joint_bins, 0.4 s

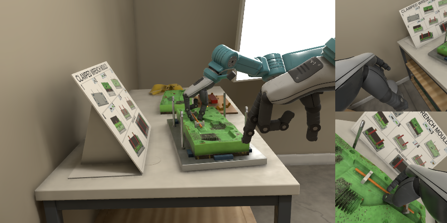R joints 92 5 -62 60 40 -77 42, 717 -35 871, 0 0 -100, 100 10 0, 3, tips 16 35 124, 16 59 126, 7 45 63. L joints 112 75 -80 73 103 -67 7, 597 485 976, 2 -34 -94, -100 -5 -1, 61, tips 15 5 124, 15 -99 125, 6 -44 74. Torso joints 167. Base. Camera 740 953 1136, 7 -97 -24, -100 -6 -5

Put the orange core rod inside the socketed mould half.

130 128 129 128 129 126 128 15 128 128 128 128 128 128 128 127 134 128 128 128 128 128 128 128 163 128 128 128 128 128 128 128 128 128 128 128 128 128
